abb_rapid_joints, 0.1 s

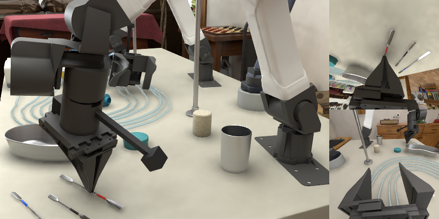R joints 6 26 126 51 10 56, 297 -100 101, -17 97 -16, 96 20 18, 75. L joints -12 23 101 48 71 -60, 430 360 16, 20 -28 -94, 77 64 -3, 2. Camera 401 846 303, -17 -93 -33, -98 18 0
T_ROB_R: MoveAbsJ [6.0,26.1,125.7,50.9,10.3,56.3], vmax, fine, tool0;
T_ROB_R: g_MoveTo 75.0;
T_ROB_L: MoveAbsJ [-11.9,22.8,100.6,48.3,71.5,-60.5], vmax, fine, tool0;
T_ROB_L: g_MoveTo 1.6;

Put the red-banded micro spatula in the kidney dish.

T_ROB_L: MoveAbsJ [-11.6,21.2,96.1,53.2,72.2,-56.1], vmax, fine, tool0;
T_ROB_L: g_MoveTo 0.0;
